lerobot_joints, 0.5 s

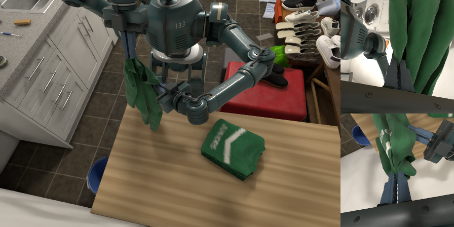R joints 143 12 -93 70 -63 103 -110, 434 -31 1322, 38 -1 -92, 16 99 5, 4. L joints 105 30 -96 72 -9 90 95, 432 35 1169, -60 -72 -35, 77 -64 1, 3. Torso joints 366. Base. Camera 837 200 1738, -46 -16 -87, -19 98 -8
{"right_j1.pos": 143.0, "right_j2.pos": 11.9, "right_j3.pos": -93.5, "right_j4.pos": 70.4, "right_j5.pos": -62.8, "right_j6.pos": 103.0, "right_j7.pos": -110.0, "right_grip.pos": 4, "left_j1.pos": 105.1, "left_j2.pos": 30.2, "left_j3.pos": -96.4, "left_j4.pos": 71.9, "left_j5.pos": -8.7, "left_j6.pos": 90.0, "left_j7.pos": 95.2, "left_grip.pos": 3, "t1.pos": 365.6, "forward.pos": 0.0, "left.pos": 0.0, "turn_left.pos": 0.0}

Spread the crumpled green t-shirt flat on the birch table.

{"right_j1.pos": 140.3, "right_j2.pos": 21.6, "right_j3.pos": -89.5, "right_j4.pos": 77.9, "right_j5.pos": -61.1, "right_j6.pos": 96.2, "right_j7.pos": -110.5, "right_grip.pos": 0, "left_j1.pos": 113.6, "left_j2.pos": 38.0, "left_j3.pos": -98.5, "left_j4.pos": 77.2, "left_j5.pos": -9.6, "left_j6.pos": 85.7, "left_j7.pos": 103.3, "left_grip.pos": 2, "t1.pos": 365.6, "forward.pos": -0.1, "left.pos": -0.1, "turn_left.pos": 0.0}
